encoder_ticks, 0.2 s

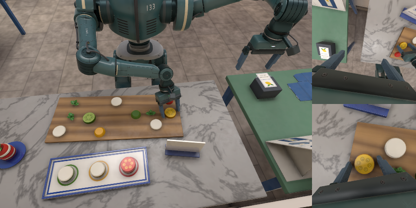R joints 83 -5 -104 88 -121 70 78, 432 145 890, 38 17 -91, 40 -92 0, 74. L joints -18 114 29 94 114 -97 15, 400 448 1149, 0 0 -100, 0 -100 0, 110. Torso joints 415. Base. Camera 870 27 1585, -57 6 -82, 6 100 3
2998,1990,867,3044,674,2841,2933,74,1844,3345,2375,3119,3340,946,2221,110,415,0,0,2048

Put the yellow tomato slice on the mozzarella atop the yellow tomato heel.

2997,1991,868,3046,672,2838,2935,56,1844,3345,2375,3119,3340,946,2221,110,415,0,0,2048
